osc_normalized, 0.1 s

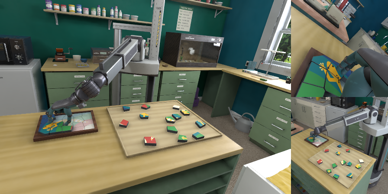R 744 -276 43, 5 -23 -97, 20 -95 24, 58, tips 15 9 122, 23 82 123, 7 81 123, -8 30 68, -17 31 58. Base. Camera 1405 136 490, -92 0 -38, -4 100 9

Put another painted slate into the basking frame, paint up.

[-0.029, 0.098, 0.028, 0.044, 0.010, -0.036, -0.23, -0.004, 0.009, 0.000, 0.000, 0.000, 0.000, 0.000, 0.000, 0.000, -0.002, 0.004, 0.037, 0.000, 0.000, 0.000, 0.000, 0.000, 0.000]
